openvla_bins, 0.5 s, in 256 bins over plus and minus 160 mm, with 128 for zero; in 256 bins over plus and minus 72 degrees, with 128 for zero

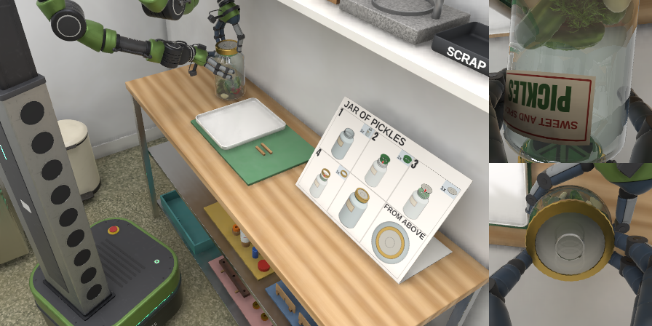R -53 -433 1690, 1 78 63, -68 -45 57, 81, tips 0 -49 145, 12 51 146, -12 47 147. L -62 -367 1739, 91 25 33, -11 -63 77, 113, tips 0 63 146, 12 -67 147, -12 -67 146. Base. Camera 934, -1 -78 -63

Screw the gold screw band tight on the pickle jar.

128 128 128 128 128 128 183 128 103 131 128 149 129 128 145 129 128 128 128 128 128 128 198 128 128 128 128 128 128 128 128 128 128 128 128
